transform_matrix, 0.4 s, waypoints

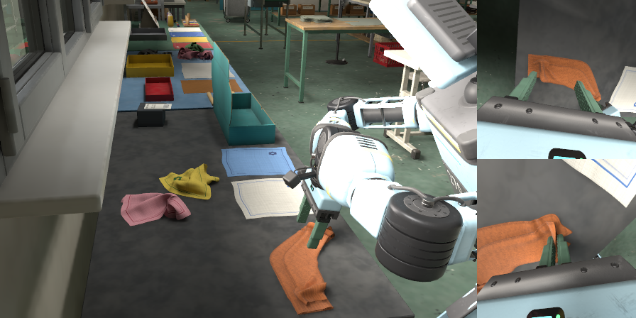R 404 -144 15, 3 3 -100, -55 -83 -4, 6. L 464 110 163, 22 -9 -97, 23 -96 14, 75. Base. Camera 553 1015 710, 6 -92 -40, -100 -7 2
right matrix: 0.832 -0.554 0.030 0.404 -0.554 -0.832 0.028 -0.144 0.009 -0.040 -0.999 0.015; gripper: 0.006
left matrix: 0.949 0.226 0.218 0.464 0.251 -0.964 -0.092 0.110 0.189 0.142 -0.972 0.163; gripper: 0.075
base: 0.000 0.000 0.000

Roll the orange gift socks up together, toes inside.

right matrix: 0.831 -0.556 0.026 0.403 -0.557 -0.830 0.021 -0.145 0.010 -0.032 -0.999 0.012
left matrix: 0.921 -0.048 0.386 0.510 0.104 -0.926 -0.363 0.060 0.375 0.375 -0.848 0.187
